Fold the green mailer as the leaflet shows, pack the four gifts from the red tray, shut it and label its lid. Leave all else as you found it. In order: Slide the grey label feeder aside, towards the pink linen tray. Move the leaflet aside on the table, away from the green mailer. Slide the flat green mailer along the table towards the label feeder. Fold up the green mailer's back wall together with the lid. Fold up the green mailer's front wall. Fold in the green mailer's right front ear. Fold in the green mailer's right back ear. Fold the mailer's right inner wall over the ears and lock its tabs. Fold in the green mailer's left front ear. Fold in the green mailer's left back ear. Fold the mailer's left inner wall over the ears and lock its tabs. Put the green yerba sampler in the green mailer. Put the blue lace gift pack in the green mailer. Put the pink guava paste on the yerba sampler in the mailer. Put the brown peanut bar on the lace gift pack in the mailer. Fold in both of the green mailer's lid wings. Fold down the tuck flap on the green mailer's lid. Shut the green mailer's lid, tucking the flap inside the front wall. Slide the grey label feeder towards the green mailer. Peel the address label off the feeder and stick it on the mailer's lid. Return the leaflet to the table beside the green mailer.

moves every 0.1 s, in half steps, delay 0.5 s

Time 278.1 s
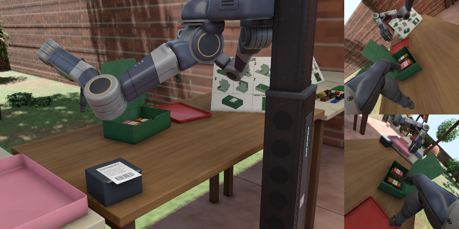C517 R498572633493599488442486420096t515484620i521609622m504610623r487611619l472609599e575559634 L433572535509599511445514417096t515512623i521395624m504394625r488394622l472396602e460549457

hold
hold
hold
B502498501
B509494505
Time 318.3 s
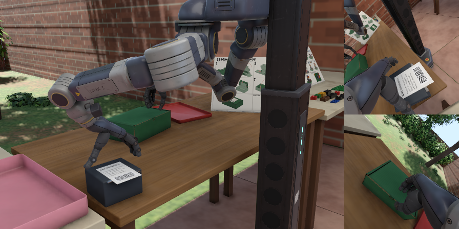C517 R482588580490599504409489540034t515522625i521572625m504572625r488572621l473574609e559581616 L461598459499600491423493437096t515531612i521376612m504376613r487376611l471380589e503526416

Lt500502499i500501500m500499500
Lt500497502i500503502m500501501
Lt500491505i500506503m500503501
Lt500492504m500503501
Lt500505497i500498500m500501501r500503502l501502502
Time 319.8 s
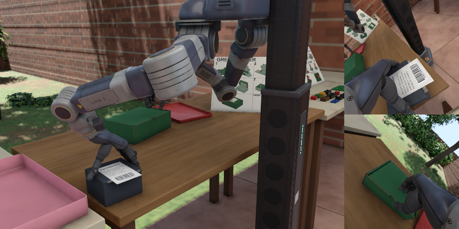C517 R483588580490599504409489540034t515522625i521572625m504572625r488572621l473574609e559580616 L461604460499600492423494437096t515530612i521386620m504387622r487389620l472392600e502528417

Lt500478505i499518506m500509503
Li499519506
Lt500477506i500520506m500508502l500506503
Lt499476506r501505501
hold
hold
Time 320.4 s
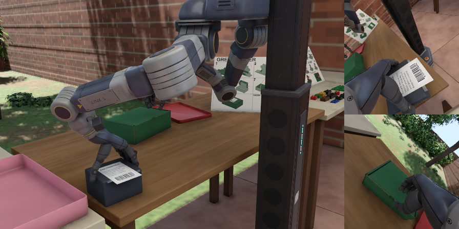C517 R482588580490599504409489540034t515522625i521572625m504572625r488572621l473574609e559580616 L461604460498600492423494437096t515521618i521388620m504389622r487389620l472393600e502528417

L495504512
L488504536498500501500t498475506r500503501l500505503
L483504561
L477504582t495471506i497517505l497502501e450510518
L478502595503500503500
L480504601501502502500t486470507r500505502l497500500
L484506602503504500500
L483504595
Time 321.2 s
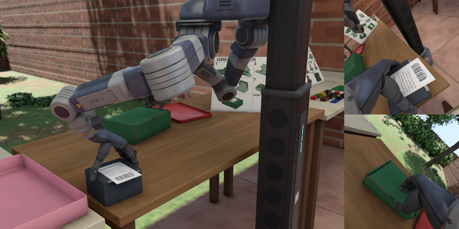C517 R483588579490599505409489540034t515522625i521572625m504572625r488572621l473574609e559580616 L460604462499600491422494438096t524523618i524390622m505392623r488392620l475395602e498529418

L481506586503504500500e440512538
L480506585
L480506585504502499500
L480506588506502500500
L480506588504504502500
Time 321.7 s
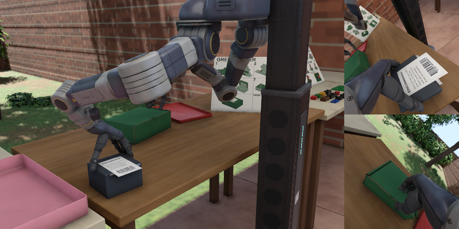C517 R483588580490599504409489540034t515522625i521572625m504572625r488572621l473574609e560581616 L454604481497599490421492439096t536522617i524391622m504393623r487393621l473400604e484532425

L478506589504504499500e446512556
L479506586e448508557
L480506585503502500500
L484506577
L486506567504502499500
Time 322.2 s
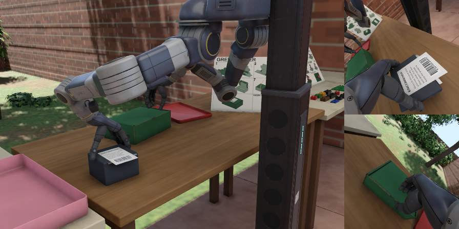C517 R483588580490599505409489540034t515522625i521572625m504572625r488572621l473574609e559580616 L450604497497599490420492440096t537522617i524391622m504392623r487393621l472399604e473534433

L490506547504502499500
L495506531
hold
hold
hold
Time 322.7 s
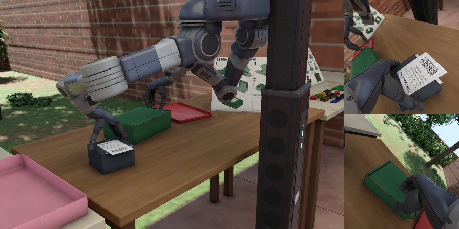C517 R483588580490599504409489540034t515522625i521572625m504572625r488572621l473574609e559581616 L445604517497599490419492442096t538522618i524390622m504392623r487393621l472399604e460536448

L496504527
L493504535
L492502541
L493500538
L493500535
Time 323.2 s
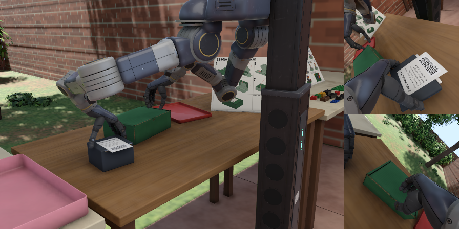C517 R483588580490599505409489540034t515522625i521572625m504572625r488572621l473574609e559580616 L444604519497599490418492443096t538521618i524390622m504392623r487393621l472399604e459536449

L493500535
L493500529
Le495498510
L499500517
Lt480476506i498517505r501505501
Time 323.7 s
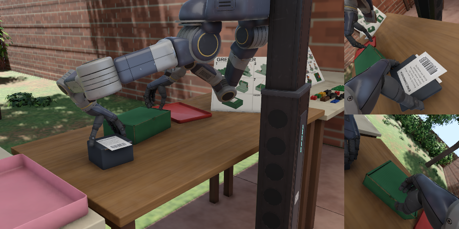C517 R483588580490599504409489540034t515522625i521572625m504572625r488572621l473574609e559581616 L443604523497599490419492443096t539521618i523390622m504392623r487393621l472399604e457536453

hold
hold
L501502507t488483505i499513504m500506501r501504501
L501502502t498495502i500505502m500502501r500502501l500499500
L503502497t501501499i501500500m500500499r500500499
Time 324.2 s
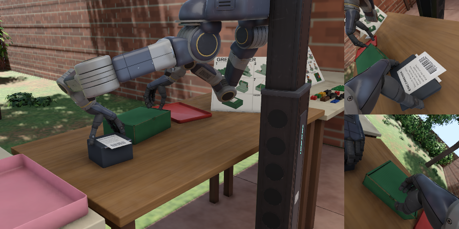C517 R483588580490599504409489540034t515522625i521572625m504572625r488572621l473574609e559580616 L442603527497599490419491443096t539519619i523389621m504390623r487392621l472398604e456535455

L505502493t501503498i500499499m500499498r500499499l500499499
L507500489t500503498i500498499m500497498r500497498l500498499
L505496488t500504497i500497498m500496497r500496498l500497498
L505476493t492509495i500491492m501489492r501491493l499483487
L503454497t483512493i500484487m501490492r501488491l498483486
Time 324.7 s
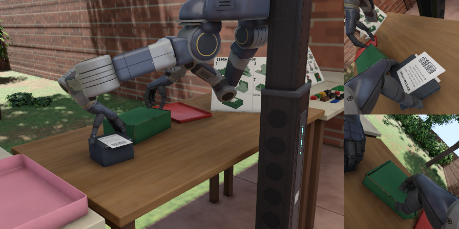C517 R483588580490599504409489540034t515522625i521572625m504572625r488572621l473574609e559580616 L443603527497599490418492443096t538519619i522386620m503388623r487390620l472398603e456535455

L503444500t485508495i499490491m501490493l499486488e496470495
L503444500i499497498r500492494l499495495e496466495
L503448500t492500499r500496497l500497497
L503456500t493500499
L503472500
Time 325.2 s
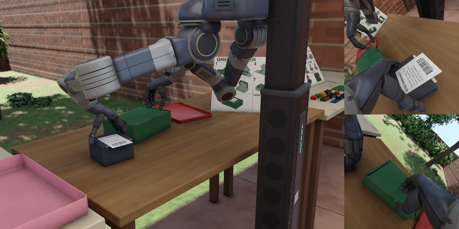C517 R482588580490599504409489540034t515522625i521572625m504572625r488572621l473574609e559580616 L443600526498600492418493443096t535527614i522380615m503381616r487383615l472389597e457534452

L501488502
Lt499500500
hold
hold
B497500501
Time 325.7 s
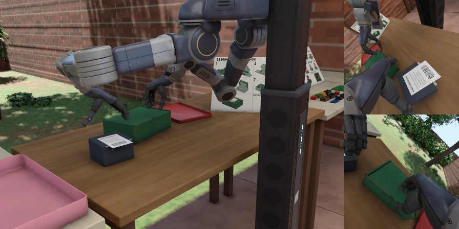C517 R482588580490599504409489540034t515522625i521572625m504572625r488572621l473574609e559580616 L443587525498600492418493443096t517533610i521373610m504373611r487373608l470378588e457528451

B486498504
B471497508
L512494495 B458495512
B448494514
B443493516
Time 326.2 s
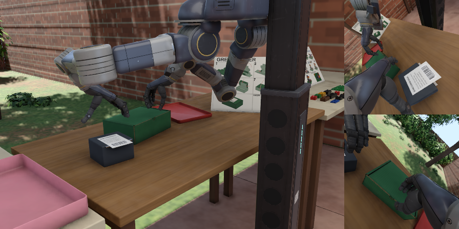C517 R482588580490599504409489540034t515522625i521572625m504572625r488572621l473574609e559580615 L443586526498600492418493443096t515533610i521373610m504373611r487373608l470378587e457528451

B443493516
B448494515
B457495512
B469496509
B484498505
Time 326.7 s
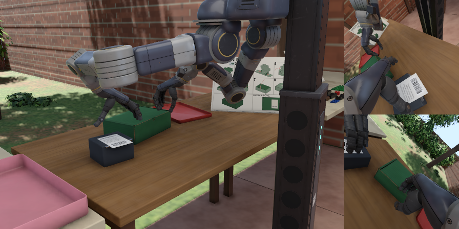C517 R499588567490599504407489536034t515522625i521572625m504572625r488572621l473574609e576580605 L462586511498600492421493440096t515533610i521373610m504373611r487373608l470378587e482527435

hold
hold
B500500500
L504498502
L511494504503500500500
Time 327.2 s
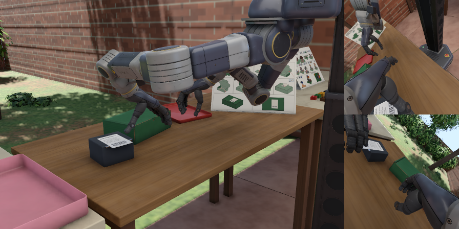C517 R518588554490599504406489532035t515522625i521572625m504572625r488572621l473574609e591580597 L484586496498600492423493436096t515533610i521373610m504373611r487373608l470378587e502528424

L509492514504500502500
L505496525506498500500e496524511
L504496533510498499500e498534513
L505494537513498500500e499532511
L508488543513496500500e499534514
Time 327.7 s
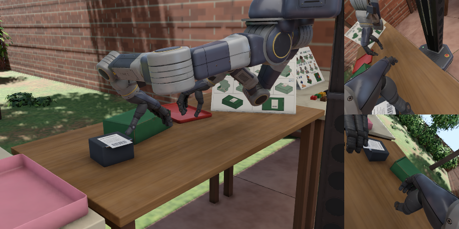C517 R518588554490599503406489532035t515522625i521572625m504572625r488572621l473574609e591580596 L484586496499600492424494436096t515533610i521373610m504373611r487373608l470378587e504528423

L512486548514494498500e500544518
L511484553517494499500e501550523
L511482556519492497500e503556526
L509480558520490496500e507560530
L511476559523486493500e511562532
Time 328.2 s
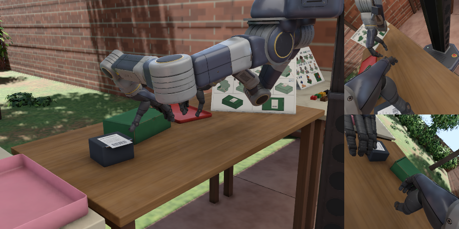C517 R518588554490599503406489532035t515522625i521572625m504572625r488572621l473574609e592580596 L485585503499600499424499435096t515533610i521373610m504373611r487373608l470378587e504533425

L511474556524484491500e517566535
L508474553524482488500e521568540
L506474550524480488500e528570542
L503474544524476485500e535570544
L501478536524474479500e542570546
